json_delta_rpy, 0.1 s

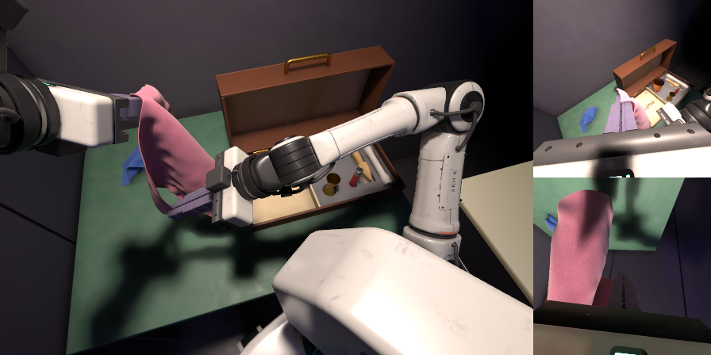R 401 104 1114, 44 69 -57, -85 53 0, 2. L 482 59 1297, 48 -61 -64, -79 -62 0, 2. Base. Camera 124 87 1584, 43 -30 -85, -57 -82 -1

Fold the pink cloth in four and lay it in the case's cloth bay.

{"right": {"grip": 0.00}, "left": {"grip": 0.00}}
